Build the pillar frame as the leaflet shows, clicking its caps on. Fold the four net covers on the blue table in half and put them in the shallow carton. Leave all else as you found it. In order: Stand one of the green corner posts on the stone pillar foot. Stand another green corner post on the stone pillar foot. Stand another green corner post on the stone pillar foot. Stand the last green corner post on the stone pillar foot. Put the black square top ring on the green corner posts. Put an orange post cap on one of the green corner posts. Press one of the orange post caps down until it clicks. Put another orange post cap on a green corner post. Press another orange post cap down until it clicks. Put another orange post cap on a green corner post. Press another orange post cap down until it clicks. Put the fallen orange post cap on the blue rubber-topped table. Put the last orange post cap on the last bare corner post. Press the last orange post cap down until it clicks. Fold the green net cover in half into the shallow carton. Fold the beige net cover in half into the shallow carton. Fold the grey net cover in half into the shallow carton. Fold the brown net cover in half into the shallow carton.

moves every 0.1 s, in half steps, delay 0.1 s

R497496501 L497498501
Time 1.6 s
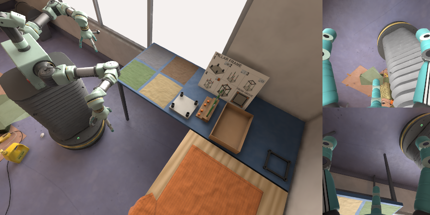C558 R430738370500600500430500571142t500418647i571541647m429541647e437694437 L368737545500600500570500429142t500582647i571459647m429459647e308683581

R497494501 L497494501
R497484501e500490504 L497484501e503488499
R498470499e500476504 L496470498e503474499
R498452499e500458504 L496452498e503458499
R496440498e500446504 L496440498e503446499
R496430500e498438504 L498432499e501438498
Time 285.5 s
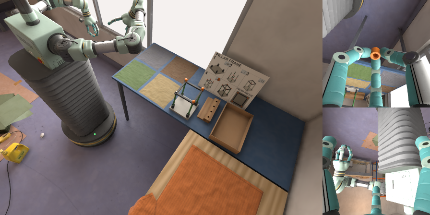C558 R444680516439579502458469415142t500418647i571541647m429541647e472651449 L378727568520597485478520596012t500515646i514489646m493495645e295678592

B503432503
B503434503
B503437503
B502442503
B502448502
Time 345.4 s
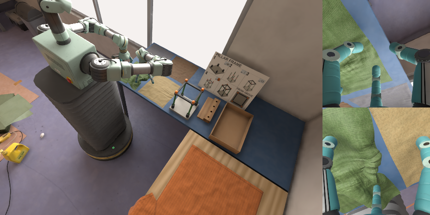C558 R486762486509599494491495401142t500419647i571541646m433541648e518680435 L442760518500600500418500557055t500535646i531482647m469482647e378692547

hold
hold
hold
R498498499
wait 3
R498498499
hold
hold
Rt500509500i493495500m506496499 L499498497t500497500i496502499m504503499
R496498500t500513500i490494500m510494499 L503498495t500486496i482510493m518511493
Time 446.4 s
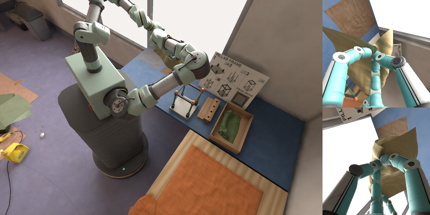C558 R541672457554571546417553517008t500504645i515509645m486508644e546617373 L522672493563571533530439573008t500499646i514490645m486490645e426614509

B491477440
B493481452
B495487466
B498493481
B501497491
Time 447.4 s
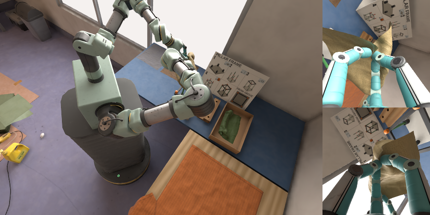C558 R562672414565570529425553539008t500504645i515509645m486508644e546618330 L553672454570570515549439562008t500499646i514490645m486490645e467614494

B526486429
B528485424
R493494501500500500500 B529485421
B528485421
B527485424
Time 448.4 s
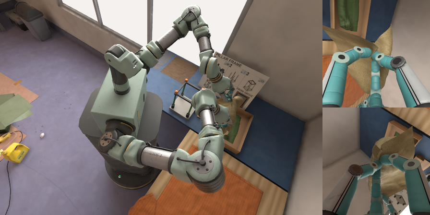C558 R596672339570571495452552570008t500504645i515509645m486508644e541617274 L607672378568571481573439531008t500499646i514490645m486490645e549614456

hold
hold
hold
hold
hold
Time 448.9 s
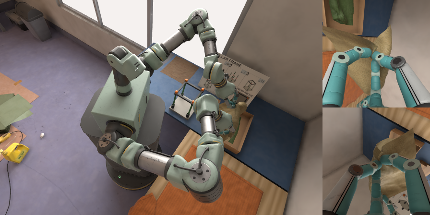C558 R596672333570571492455553572008t500504645i515509645m486508644e539617270 L608672371567570478574438528008t500499646i514490645m486490645e555614451

hold
hold
hold
hold
hold
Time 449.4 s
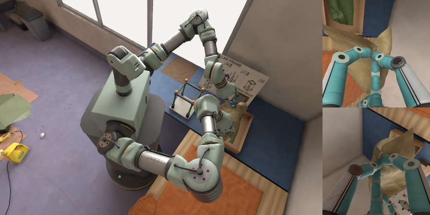C558 R597672332570571492455553572008t500504645i515509645m486508644e539617270 L609672371567571478574439528008t500499646i514490645m486490645e555614451

hold
hold
hold
hold
hold
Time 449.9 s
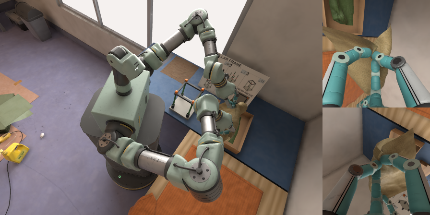C558 R597672332570571492455553572008t500504645i515509645m486508644e539617270 L609672371567570478574439528008t500499646i514490645m486490645e555614451

hold
hold
hold
hold
hold
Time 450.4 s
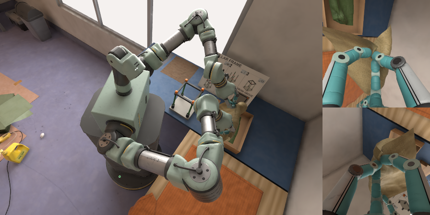C558 R596672333570571492455553572008t500504645i515509645m486508644e539617270 L609672371567570478574439528008t500499646i514490645m486490645e555614451

hold
B502501500
B509504499
B521510497
B531515495
B534516494
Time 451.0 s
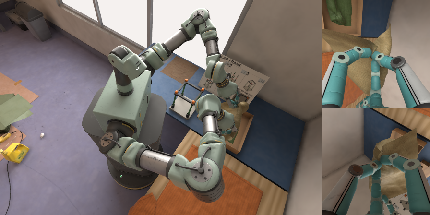C558 R600671333571570492456553573008t500504645i515509645m486508644e543618271 L613671371568570477573438528008t500499646i514490645m486490645e559614452

B528514495
B517508498
hold
hold
hold
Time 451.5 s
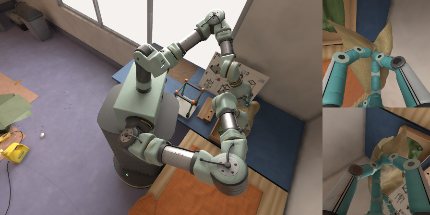C558 R614673335570571491456553573008t500504645i515509645m486508644e554617273 L627672374567571476574439527008t500499646i514490645m486490645e573613454

hold
hold
hold
hold
hold
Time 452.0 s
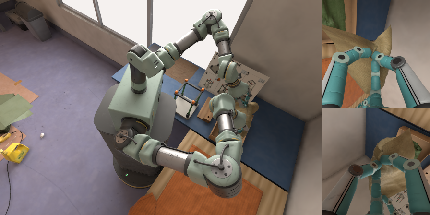C558 R613673334570571491456552573008t500504645i515509645m486508644e554618273 L626672373567571477574439527008t500499646i514490645m486490645e572614454

hold
hold
hold
hold
hold
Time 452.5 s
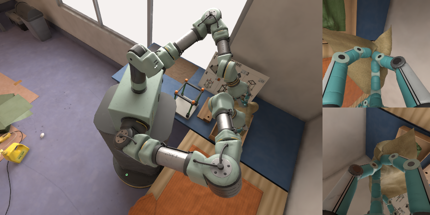C558 R611672335570571491457553573008t500504645i515509645m486508644e553617273 L625671373567570477574438527008t500499646i514490645m486490645e572614454

R498498499
R496496500 L496496500
hold
hold
hold
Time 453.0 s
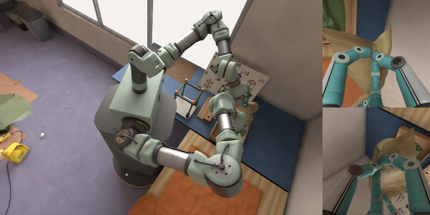C558 R612672335570571491456553573008t500504645i515509645m486508644e553617273 L625672373567570477574439527008t500499646i514490645m486490645e572614454

hold
hold
hold
hold
hold
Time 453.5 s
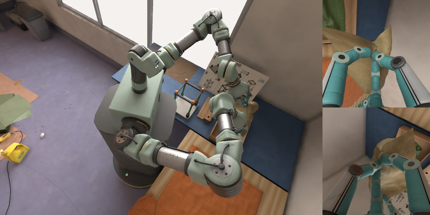C558 R612672335570571491456553573008t500504645i515509645m486508644e553617273 L625672373567571477574439527008t500499646i514490645m486490645e572614454

hold
hold
R510500503503500499500 L511500501501500498500
R523502508505500498500 L527502505504502497500
R542508515513500498500 L548508512507502495500
R555510520516500495500 L564510516508504493500
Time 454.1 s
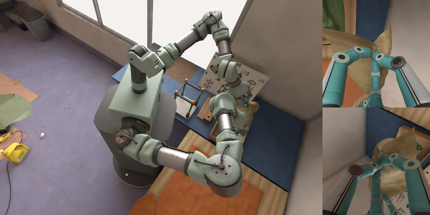C558 R613672335570571492457552574008t500504645i515509645m486508644e554618273 L627672373567570477574438527008t500499646i514490645m486490645e573615454

R565512523518502496500 L576512518511504492500
R569512523519502494500 L580512520511504492500
R569512523519502494500 L580512520512504490500
R569514523521502495500 L578512519512504490500
R566512524521500495500 L578512519510504490500
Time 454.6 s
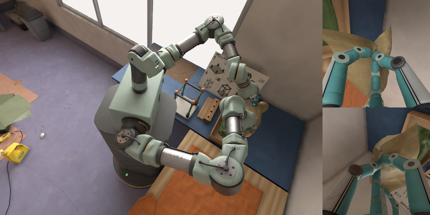C558 R627675340572569499459544580008t500504645i515509645m486508644e559627275 L642675377570569480572433520008t500499646i514490645m486490645e577621454

R568512525521500495500 L579512517512504490500
R568512525519500494500 L581512518510504490500
R569514523519502494500 L581512518512504490500
R569514523519502494500 L580512520511504492500
R569512523521502495500e522550530 L578512519511504492500
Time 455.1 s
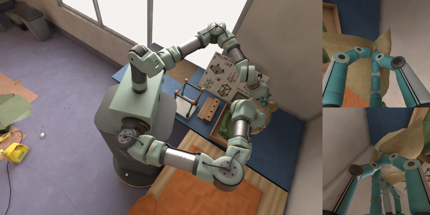C558 R642678346574567508460534585008t500504645i515509645m486508644e565638278 L659678381574565483567427512008t500499646i514490645m486490645e581627451

R567512522521502495500 L578510519510504490500
R565512523519500494500 L576512518510504490500
R555510520516500495500 L567508515509502491500
R544512515514500496500 L553508510508502493500e519520469
R535524503 L538522500e519524469
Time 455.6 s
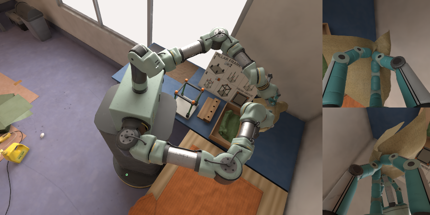C558 R656681351576563516462523590008t500504645i515509645m486508644e569647284 L676681385577562486564423505008t500499646i514490645m486490645e585633447

R531544489502502496500 L532544487500502496500e522536467
R536576476498502495500 L536578476497502496500
R544604464495504493500 L545604467496502495500
R551624459495504493500 L550622461497502494500
R552626458495504493500 L553626460495502493500
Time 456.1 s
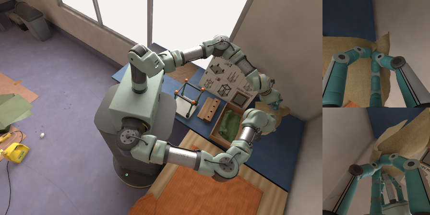C558 R664692349578560517464522590008t500504645i515509645m486508644e571657287 L685692383578560485561421504008t500499646i514490645m486490645e590641441

R544610464497502494500 L544608464
R532584474497502494500e498560524 L531582471
R516548483 L517546482497500496500
R505520491
L496504498
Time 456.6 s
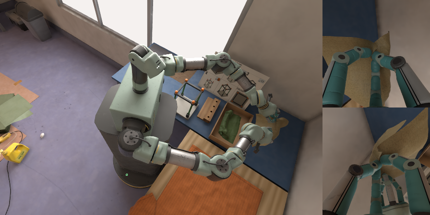C558 R674714342581558513466526590008t500504645i515509645m486508644e571672290 L695713376580558483559420505008t500499646i514490645m486490645e594657429

hold
hold
hold
hold
hold
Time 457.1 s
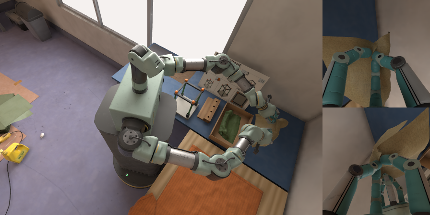C558 R674714342581557513467526590008t500504645i515509645m486508644e571672290 L695714376580557483559419506008t500499646i514490645m486490645e594659429

hold
hold
L496496500
hold
R497500496 L498500499
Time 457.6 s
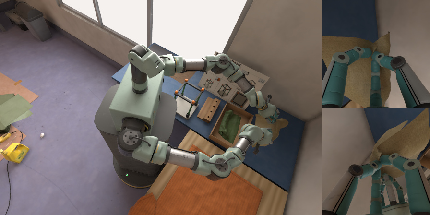C558 R674714342581557513467526590008t500504645i515509645m486508644e571672290 L695714376580557483559419506008t500499646i514490645m486490645e594659429

R506514492499500497500 L506514492501500498500
R516532488500500496500 L516532488499500497500
R525546484498500495500 L525544484498500495500
R527550483499502493500 L527550483497500494500
R519556485 L519554485
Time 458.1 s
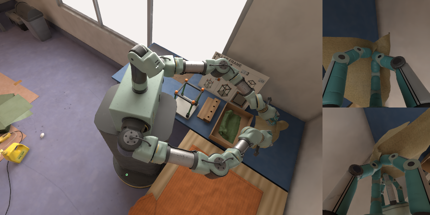C558 R677720340582556513467527590008t500504645i515509645m486508644e571676292 L698719374581556482557418506008t500499646i514490645m486490645e595663425

R508558493 L506560492
R497564496 L496562498
R494560499 L491560500
R494542499 L493542501
R494522499
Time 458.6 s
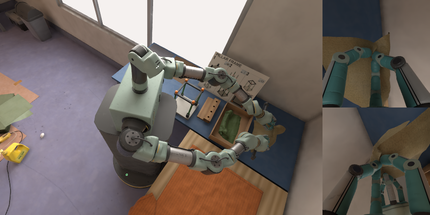C558 R680733339583554512468528590008t500504645i515509645m486508644e570685298 L701732373582554482556418507008t500499646i514490645m486490645e594674417

hold
L491498500
R494496499
hold
hold
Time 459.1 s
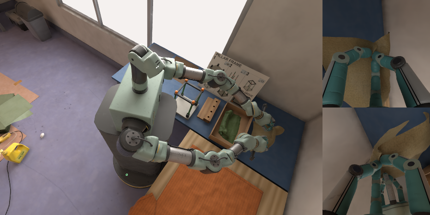C558 R680734339583554512468528591008t500504645i515509645m486508644e569687299 L701734373582554482556417507008t500499646i514490645m486490645e594676416

hold
hold
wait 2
R478502511499500506500 L476502512503500506500
R461508522501498512500 L458508523505500512500
R447514531502498517500 L445514534506500514500
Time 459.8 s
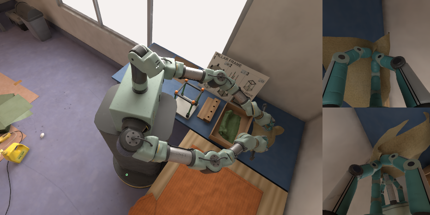C558 R680735339583555512468528591008t500504645i515509645m486508644e569687299 L700734373582555482557418507008t500499646i514490645m486490645e594676416

R444516533501498519500 L440516536507500517500
R443516535501498519500e503490499 L440516536507498517500e500476543
R444516536501496519500 L441516534507498517500
R444516533503496520500 L443518535507498517500
R444518533503496520500 L443518535506498519500
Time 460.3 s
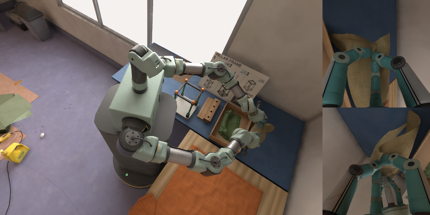C558 R669739347575564514464523590008t500504645i515509645m486508644e569685296 L690738380575564485565424503008t500499646i514490645m486490645e594670428

R445518534501498519500 L444518536506500519500
R445516534500498521500 L444518533506500519500
R448514534500498521500 L448514534508500520500
R451512533499498522500 L450512530508498520500
R452512531498498521500 L453512529508498520500
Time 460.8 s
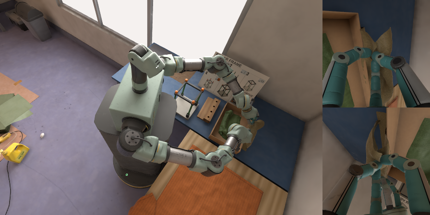C558 R659743354565574516459517590008t500504645i515509645m486508644e570684296 L679743388566574489574433501008t500499646i514490645m486490645e593667437

R453510529498498521500 L454510527505500521500
R453510529498498521500 L454510527505500521500
R455510528498498521500 L454510527505500521500
R454510530498498521500 L454510527507500522500
R455510528498500521500 L455510528507500522500
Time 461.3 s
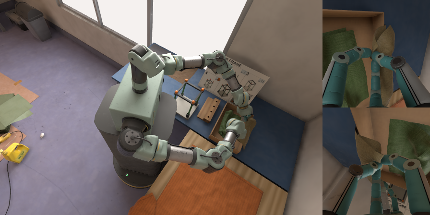C558 R649746360553583516456511589008t500504644i515509645m486508644e571683300 L670746394555583492583445499007t500499646i514490645m486490645e592663442

R455508528498500521500 L455508528505500521500
R456506527496500520500 L456506527505498521500
R458502528496500520500 L456502527503498520500
R458502528496500520500 L458500528503500520500
R458500528496500520500 L458500528503500520500
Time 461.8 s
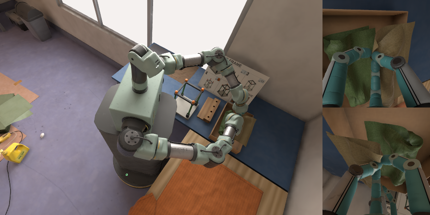C558 R641749366540591514454507589008t500504644i515509645m486508644e571681306 L661748400542590496590457498007t500499646i514490645m486490645e590661446

R456502527496500520500 L458500528505500521500
R456500527494498520500 L457502525505500521500
R460502524495498518500 L460502524503500520500
R470500518 L470500518e499494502
R482498508499500506500 L482498508501500507500e502498496
